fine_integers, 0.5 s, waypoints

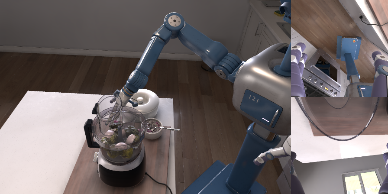R 580 -520 168, 53 -31 -79, 61 78 11, 126, tips 0 -91 134, 12 92 135, -12 91 136. L 546 224 471, 0 0 -100, 0 -100 0, 126, tips 0 75 145, 12 -74 147, -12 -74 147. Camera 1008 227 988, -51 -57 -65, -75 66 1
58003,-51999,16849,8544,23373,-1458,12610,0,-9135,13448,1152,9191,13502,-1151,9088,13564,54615,22443,47146,-31415,2,52,12610,0,7515,14544,1152,-7409,14653,-1151,-7409,14653

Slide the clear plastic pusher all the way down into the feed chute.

56745,-51053,18015,12538,24166,700,12610,0,-8594,13805,1152,8480,13921,-1151,8561,13874,54648,22447,47143,-31415,3,25,12610,0,7515,14544,1151,-7409,14653,-1152,-7409,14653
